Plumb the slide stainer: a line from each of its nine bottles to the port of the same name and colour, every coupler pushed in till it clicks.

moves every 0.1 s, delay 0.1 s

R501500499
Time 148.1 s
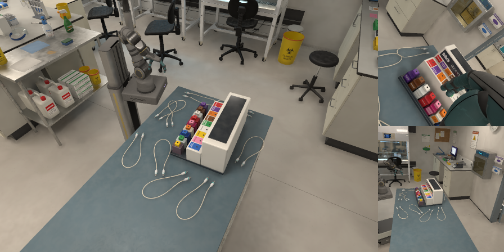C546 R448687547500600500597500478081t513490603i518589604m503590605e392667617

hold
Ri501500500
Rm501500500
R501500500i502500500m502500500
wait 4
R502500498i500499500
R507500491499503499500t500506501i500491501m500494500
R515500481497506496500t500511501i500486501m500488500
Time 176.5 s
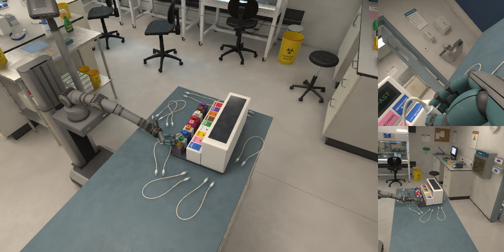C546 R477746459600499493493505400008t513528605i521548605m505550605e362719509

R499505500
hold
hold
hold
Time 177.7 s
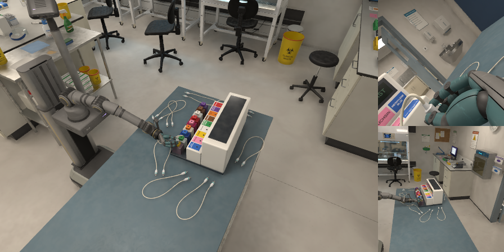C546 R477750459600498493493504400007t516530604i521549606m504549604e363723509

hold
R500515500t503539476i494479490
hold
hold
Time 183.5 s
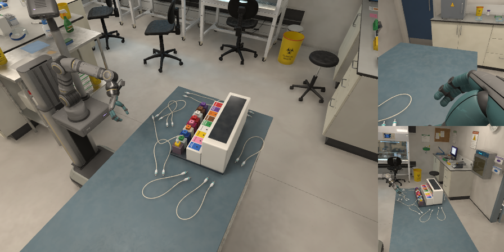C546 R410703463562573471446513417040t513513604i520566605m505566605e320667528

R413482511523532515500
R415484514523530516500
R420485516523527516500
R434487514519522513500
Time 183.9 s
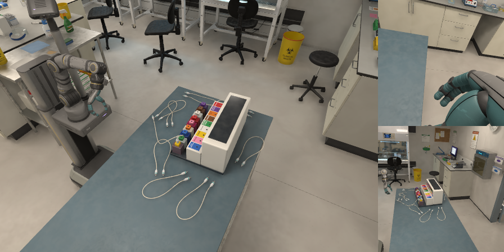C546 R382697466540588473419520445040t513513604i520566605m505566605e314666530

R451491511514517510500
R471495506
R486498502504506504500
hold
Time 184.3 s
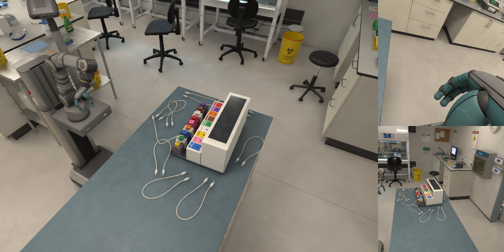C546 R363694471525595483408518466040t513513604i520566605m505566605e312665531

hold
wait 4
R500500498
hold
hold
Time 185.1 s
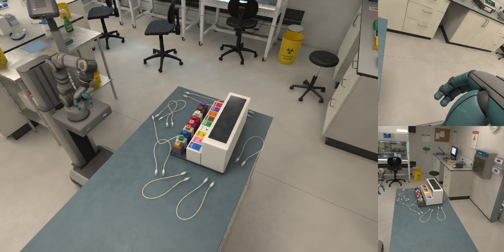C546 R362694471523596484407517468040t513513604i520566605m505566605e312665531

B501502500
B502509500
B505520500
B508531500
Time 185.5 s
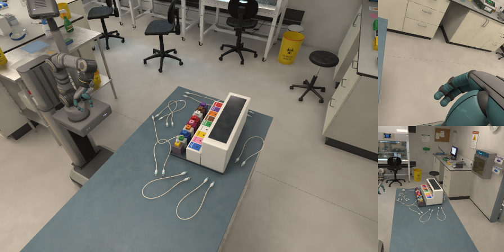C546 R362694471523596484407517468040t513513604i520566605m505566605e313665532

B512541501
B514550501
R502500500 B516558501
B517564500
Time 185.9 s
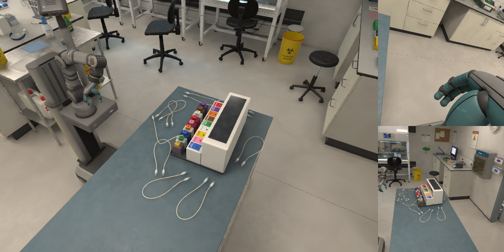C546 R371694480523596484407517468040t513513604i520566605m505566605e324665543

B519568501
B520571501
B520572501
B519571500
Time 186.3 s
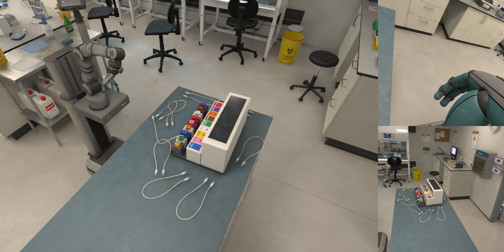C546 R393694502523596484407517468040t513513604i520566605m505566605e343665562

B519568500
B518564501
B516558501
B513550501
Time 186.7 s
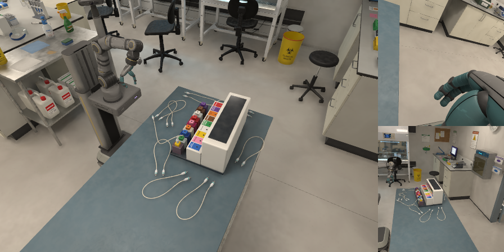C546 R413694522523596484407517468040t513513604i520566605m505566605e363665582

B511541500
B509531500
B506521500
B503510500
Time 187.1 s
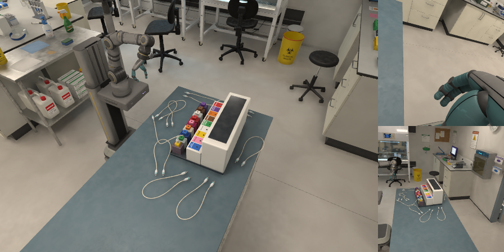C546 R425694535523596484407517468040t513513604i520566605m505566605e376665595

hold
hold
hold
hold
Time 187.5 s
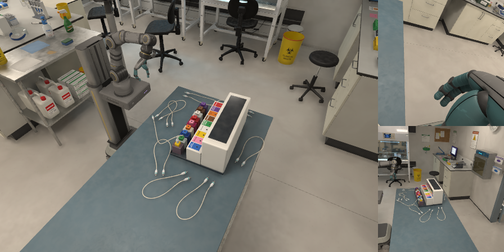C546 R428694537523596484407517468040t513513604i520566605m505566605e377665597

hold
hold
R501510499501500501500
R502523498503500503500
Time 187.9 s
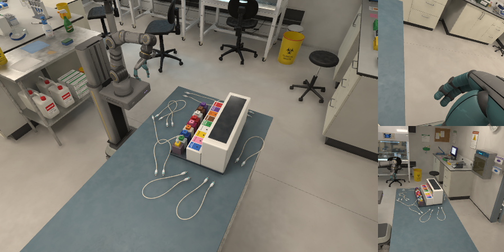C546 R428694537523596484407517468040t513513604i520566605m505566605e377665597

R504545497506500505500
R506564496509500508500
R507580496511500509500
R507588496512500511500
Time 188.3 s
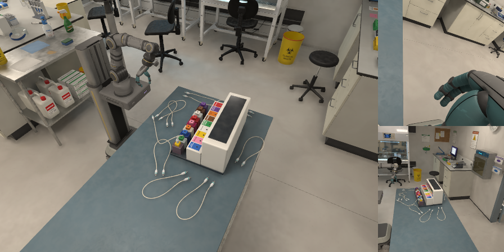C546 R429705537518598489406514468040t513513604i520566605m505566605e379666595

R507592496513500511500
R507592496513500511500
R508591496512500510500
R507585496511500509500
